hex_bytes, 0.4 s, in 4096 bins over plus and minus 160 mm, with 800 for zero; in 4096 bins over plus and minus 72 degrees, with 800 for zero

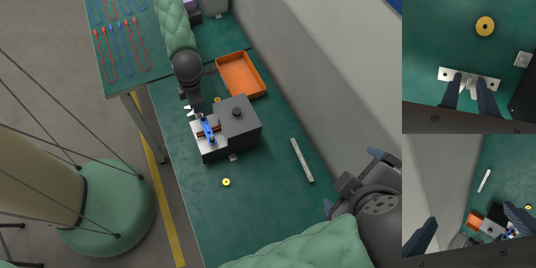R 223 507 160, 18 80 57, -58 56 -60, 110. L -99 819 543, 0 100 0, 33 0 -95, 26. Base. Camera 836, -8 88 46, 100 10 0

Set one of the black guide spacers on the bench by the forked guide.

8008008008008008000007F984959B800800800C36800800800
